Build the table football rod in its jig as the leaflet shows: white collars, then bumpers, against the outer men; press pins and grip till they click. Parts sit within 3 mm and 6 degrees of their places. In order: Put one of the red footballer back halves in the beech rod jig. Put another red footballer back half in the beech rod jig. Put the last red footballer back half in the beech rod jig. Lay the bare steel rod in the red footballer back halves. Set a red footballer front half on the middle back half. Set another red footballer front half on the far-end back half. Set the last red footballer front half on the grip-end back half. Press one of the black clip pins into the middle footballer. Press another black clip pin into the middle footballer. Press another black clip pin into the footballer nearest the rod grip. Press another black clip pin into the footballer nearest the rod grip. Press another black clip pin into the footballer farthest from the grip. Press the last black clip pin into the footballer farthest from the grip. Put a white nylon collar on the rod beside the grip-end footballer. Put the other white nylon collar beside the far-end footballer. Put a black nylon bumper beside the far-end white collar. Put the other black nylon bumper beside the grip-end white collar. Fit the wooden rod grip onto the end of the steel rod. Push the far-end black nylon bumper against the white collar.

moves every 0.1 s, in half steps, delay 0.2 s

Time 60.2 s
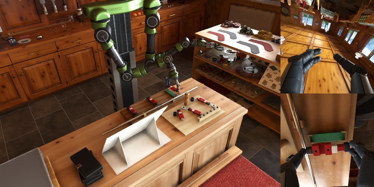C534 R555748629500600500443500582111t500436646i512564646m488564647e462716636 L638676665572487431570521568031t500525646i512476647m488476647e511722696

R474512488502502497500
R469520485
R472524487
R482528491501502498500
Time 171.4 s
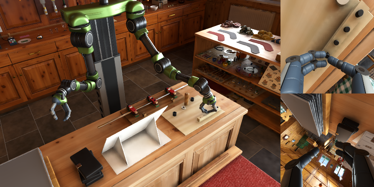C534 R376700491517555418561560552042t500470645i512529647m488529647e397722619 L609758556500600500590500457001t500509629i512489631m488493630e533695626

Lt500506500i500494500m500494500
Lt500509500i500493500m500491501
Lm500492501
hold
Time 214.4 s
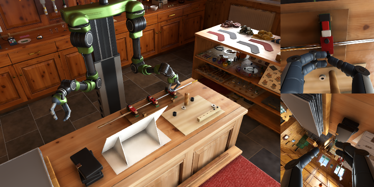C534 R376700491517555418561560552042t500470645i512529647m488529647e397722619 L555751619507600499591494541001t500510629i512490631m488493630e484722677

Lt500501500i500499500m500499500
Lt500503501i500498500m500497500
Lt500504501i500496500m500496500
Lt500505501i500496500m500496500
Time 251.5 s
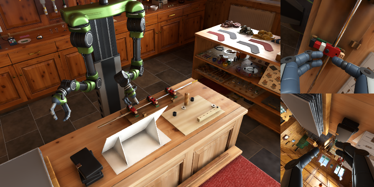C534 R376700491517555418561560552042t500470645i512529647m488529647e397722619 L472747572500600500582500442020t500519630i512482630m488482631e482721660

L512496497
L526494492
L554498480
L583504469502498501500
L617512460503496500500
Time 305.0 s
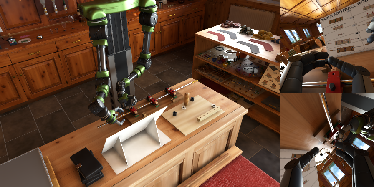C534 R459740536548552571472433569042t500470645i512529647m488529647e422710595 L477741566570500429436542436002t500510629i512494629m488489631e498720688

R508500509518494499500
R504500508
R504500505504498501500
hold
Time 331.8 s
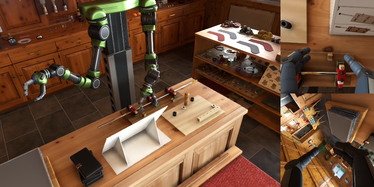C534 R341665500480542411560577523042t500470645i512529647m488529647e398713608 L506740558510598481416498445085t500552646i512450647m488450647e512712661

L671520497478478476500t500489500i500512500m500512500
L670518506482478474500t500488500i500511500m500510500
L669518513485478474500t500497499i500502499m500503499
L669518521485478474500t500496499i500503499m500504499
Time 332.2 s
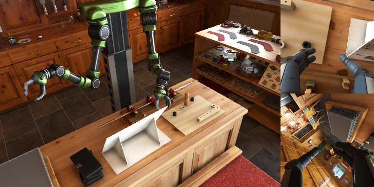C534 R341665500480542411560577523042t500470645i512529647m488529647e398713608 L534744555524593471424499435058t500539646i512463647m488464647e518714666

L669516528486478472500i500501500m500501500
L667516537489478472500t500495500i500504500m500503500
L664516544490478470500i500503500
L664516551491480471500t500499500i500501500m500501500
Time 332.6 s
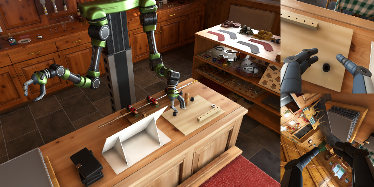C534 R341665500480542411560577523042t500470645i512529647m488529647e398713608 L562747557540585467433503426046t500532645i512469646m488470646e523715669

L663516556493480470500i500501500
L661514562495480469500
L657514567498480469500
L649512568500480470500
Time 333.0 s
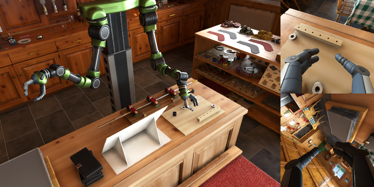C534 R341665500480542411560577523042t500470645i512529647m488529647e397713608 L589749565557576469443509419041t500529645i512471646m488471646e528715673

L636512568500482473500
L617512564501484476500
L596514556501488478500
L566516542502492484500
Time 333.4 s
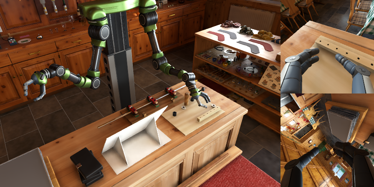C534 R341665500480542411560577523042t500470645i512529647m488529647e397713608 L613751575571565475454517413042t500530645i512471646m488471646e532715675

L541516528500494490500
L520514517
L512510511500498497500
hold
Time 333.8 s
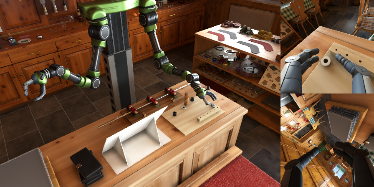C534 R341665500480542411560577523042t500470645i512529647m488529647e397713608 L626754582579558479460522411042t500530645i512471646m488471646e534715676

hold
hold
L500500503
hold
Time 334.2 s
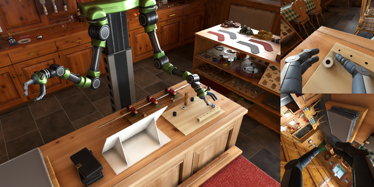C534 R341665500480542411560577523042t500470645i512529647m488529647e397713608 L628755583580557480462522410042t500530645i512471646m488471646e535715677

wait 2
L499510504
L498520506
L498530506
L499530504
L500526503
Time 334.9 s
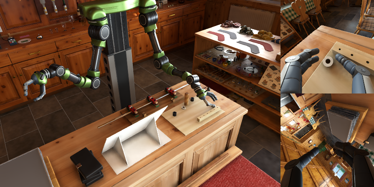C534 R341665500480542411560577523042t500470645i512529647m488529647e397713608 L627757584580557480462522410042t500530645i512471646m488471646e535715677

L500522503
L500516503
L500510503t500497500i500504500m500504500
Lt500496500
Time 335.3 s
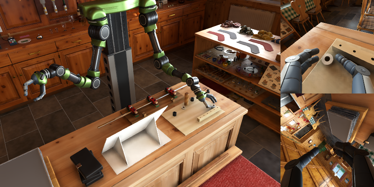C534 R341665500480542411560577523042t500470645i512529647m488529647e397713608 L627762584580557480462522410042t500530645i512471646m488471646e535715677

L500504503i500504500m500504500
Lt500496500i500504500m500504500
Lt500496500i500504500m500504500
Lt500496500i500504500m500504500
Lt500501500i500499500m500499500
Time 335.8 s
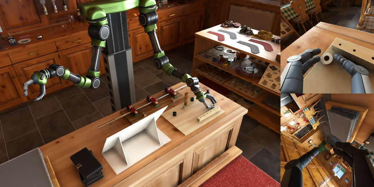C534 R341665500480542411560576523042t500470645i512529647m488529647e397713608 L627762584580557480461522410033t500526645i512476646m488476646e535715676

Lt500498500i500502500m500502500
Lt500494499i500504499m500505499
Lt500492498i500506499m500507499
Lm500506498
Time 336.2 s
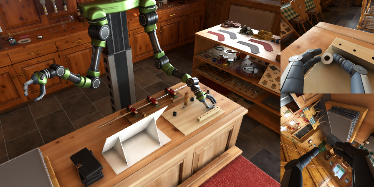C534 R341665500480542411560577523042t500470645i512529647m488529647e397713608 L627762584580557480462522410029t500524645i512478646m488477646e535715676

Li500503499m500508498
Lt500498500i500500501m500506499
Lt500499501i500499501
Lt500499500
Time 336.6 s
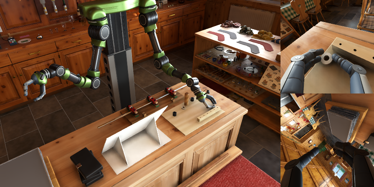C534 R341665500480542411560577523042t500470645i512529647m488529647e397713608 L627763584580557480462522410023t500521644i512484645m488478647e535715676

Lt500498499
Lt500497499i500500499
L500492500t500496499i500502499m500508498
L500480500499498502500t500494499i500503499m500509498
L499454504496492509500
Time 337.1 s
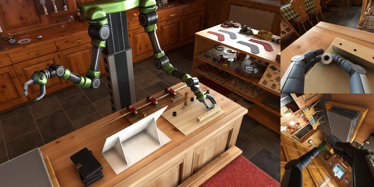C534 R341665500480542411560577523042t500470645i512529647m488529647e397713608 L627763584580557480462522410024t500521645i512483646m488478647e535715676

L498424513487484520500t500497499i500499500m500506498
L491396533479474539500t500499500i500498501m500505499
L482376559473464557500
L469376589470462570500m500506498
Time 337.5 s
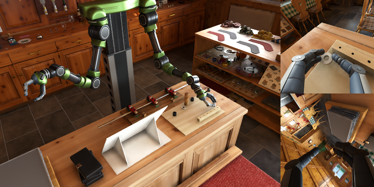C534 R341665500480542411560577523042t500470645i512529647m488529647e397713608 L627757584578560482464519409022t500520645i512485645m488478647e535715677

L458394621474468578500m500505498
L447416642479478579500
L442432656484488575500i500499500m500504499
L440442662488496570500
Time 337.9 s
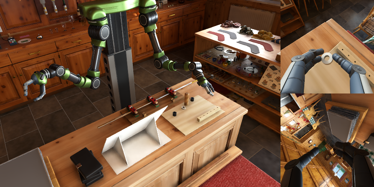C534 R341665500480542411560577523042t500470645i512529647m488529647e397713608 L623739596556581484480494402024t500522645i512483646m488478647e535716681

L440448665491504566500
L449454666495506561500m500505499
L461462670497504558500
L485484671499494559500t500497499i500501499m500506498
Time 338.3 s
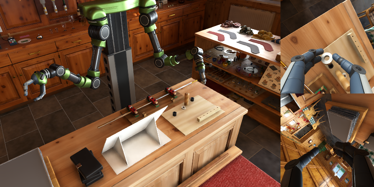C534 R341665500480542411560577523042t500470645i512529647m488529647e397713608 L612729620521595478490480403025t500522645i512482646m488478647e536718690

L515514668501482563500
L541548653502472564500
L556576633502464564500t500496499i500501500m500506498
L555588610503464560500t500493498i500502500m500508498
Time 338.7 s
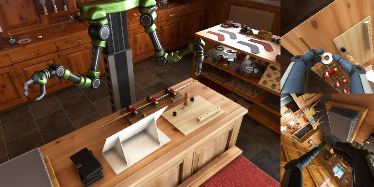C534 R341665500480542411560577523042t500470645i512529647m488529647e397713608 L608726647491597476499476403024t500522645i512483645m488478647e540717697

L545586591505468554500i500503500
L529570569503474542500
L514550548502482531500t500496499i500501500m500507498
L506532532500490520500t500498499i500498500m500506498
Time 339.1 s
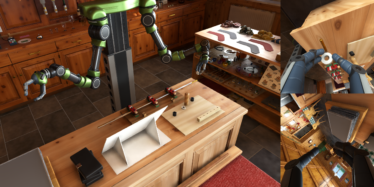C534 R342665500480542411560577523042t500470645i512529647m488529647e397713608 L616738666463589473525481405022t500521645i512485645m488478647e549714703

L503520520502494511500t500499500i500497501
L502512511501498506500t500499500m500505499
Lm500506499
hold
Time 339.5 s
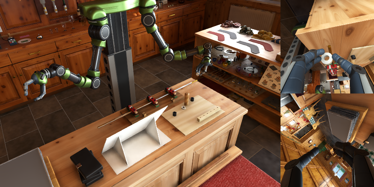C534 R341665500480542411560577523042t500470645i512529647m488529647e397713608 L618745672452583470535486407023t500521645i512484645m488478647e553713705

Lm500505499
Li500499500
Lt500498500m500504499
Lt500499500
Li500499500m500503499
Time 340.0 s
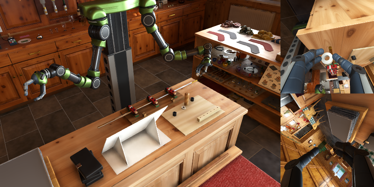C534 R342665500480542411560577523042t500470645i512529647m488529647e397713608 L618746672452582470536487407024t500522645i512483646m488478647e553713706

hold
Li500499500
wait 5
L500512500
L502526497
L505540494499500502500
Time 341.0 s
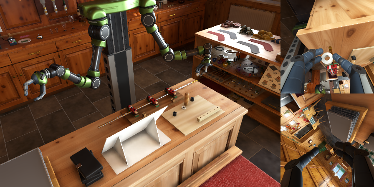C534 R342665500480542411560577523042t500470645i512529647m488529647e397713608 L618746672452582470536487407026t500522646i512482646m488478647e553713706

L506548492
L504546491
L500540490
L496528489500500500500
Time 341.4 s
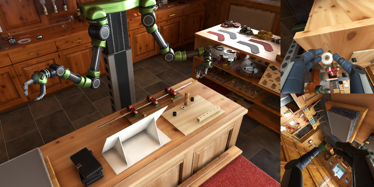C534 R341665500480542411560577523042t500470645i512529647m488529647e397713608 L619751671451582470536487407026t500522646i512481646m488478647e553712705

L490518490
L489510492
L489504492
L489500494
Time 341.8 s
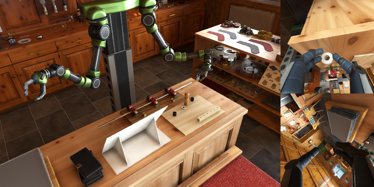C534 R342665500480542411560577523042t500470645i512529647m488529647e397713608 L618757670451582470536487407026t500522646i512481646m488478647e553712705

L489498494
L491498496
L492500497
L494500498
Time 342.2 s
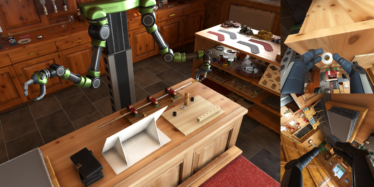C534 R341665500480542411560577523042t500470645i512529647m488529647e397713608 L617757668451582470536487407026t500522646i512481646m488478647e552713704

hold
hold
hold
L489498494
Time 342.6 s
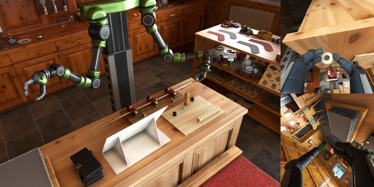C534 R341665500480542411560577523042t500470645i512529647m488529647e397713608 L616757667451582470536487407026t500522646i512481646m488478647e551714704

L477498488
L461498476
L451498469
L448500466
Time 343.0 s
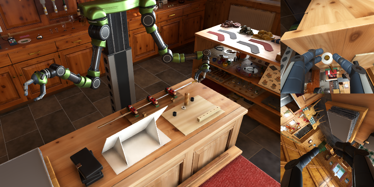C534 R342665500480542411560577523042t500470645i512529647m488529647e397713608 L614757666451582470536487408026t500522646i512481646m488478647e549714704

L453500470
L462500477
L472500484499500502500
L480498487
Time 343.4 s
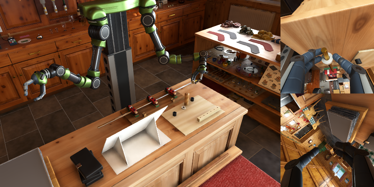C534 R341665500480542411560577523042t500470645i512529647m488529647e397713608 L606757661451582470536487407026t500522646i512481646m488478647e542717703

L483498490
L483498490
L480500487
L464500478
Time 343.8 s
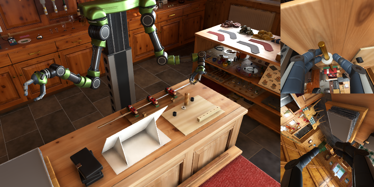C534 R341665500480542411560577523042t500470645i512529647m488529647e397713608 L603757658451582470536487407026t500522646i512481646m488478647e539718702

L445500464
L416500445
L392498427
L375498417
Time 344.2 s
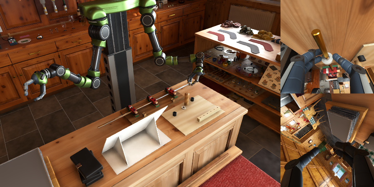C534 R342665500480542411560577523042t500470645i512529647m488529647e397713608 L596757654451582470536487407026t500522646i512481646m488478647e534720702

L370498414
L383498423
L405498437
L431498456
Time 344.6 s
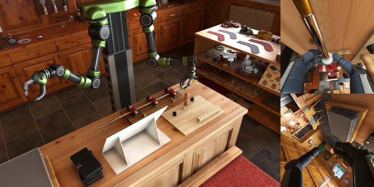C534 R341665500480542411560577523042t500470645i512529647m488529647e397713608 L577757641451582470535488407026t500522646i512481646m488478647e519722702

L453500470
L471500481t500498499
L483500490
L491500496
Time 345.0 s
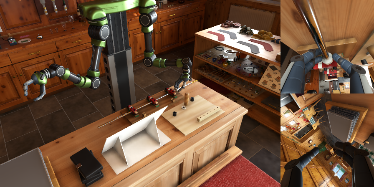C534 R341665500480542411560577523042t500470645i512529647m488529647e398713608 L566757633451582470536487407024t500522646i512481646m488480647e511723705

hold
Lt500498500i500501500m500503500
Lt500497499m500503499
Li500502500
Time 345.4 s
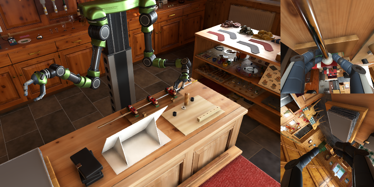C534 R341665500480542411560577523042t500470645i512529647m488529647e398713608 L564757632451581470536487407023t500521645i512482646m488480647e510723706

Lt500498500i500501500
Lt500499500
Li500499500m500502500
Lt500499500
hold
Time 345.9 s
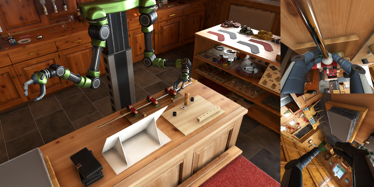C534 R341665500480542411560577523042t500470645i512529647m488529647e398713608 L564757632451581470536487407023t500521645i512483646m488480647e510723706

hold
L494498498t500499500
L488498493
L484500491
L484500491
L486500492
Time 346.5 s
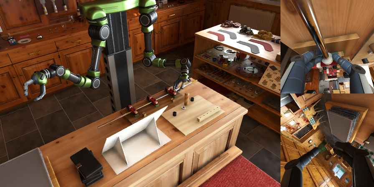C534 R341665500480542411560577523042t500470645i512529647m488529647e398713608 L563757631451581470536487407023t500521646i512482646m488480647e510723706

L489500494
hold
L497500500m500501500
Lt500499500
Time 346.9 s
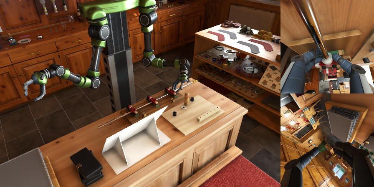C534 R341665500480542411560577523042t500470645i512529647m488529647e398713608 L561757629451581470536487407023t500521646i512482646m488480647e509723707

Lt500501500i500499500m500499500
Lt500502500i500497500m500498500
Lt500504500i500496500m500496500
Lt500505500i500495500m500496500
